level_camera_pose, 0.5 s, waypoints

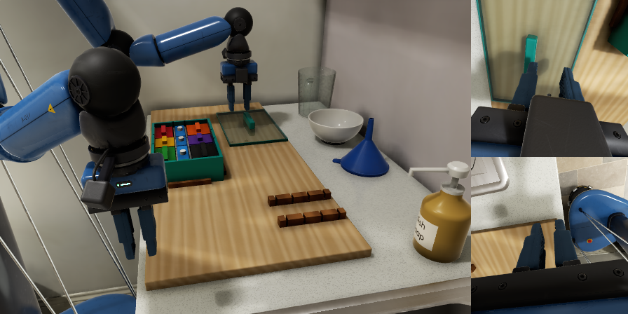R -135 333 401, 5 100 -3, -98 4 -18, 17. L 4 351 1018, -1 100 0, -98 -1 -19, 33. Base. Camera 445, -1 45 89, 100 2 0
R466583350505600497402504482017 L501588504499600500402499481033 B500500500

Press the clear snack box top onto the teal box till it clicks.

L508589509501600500402501482033
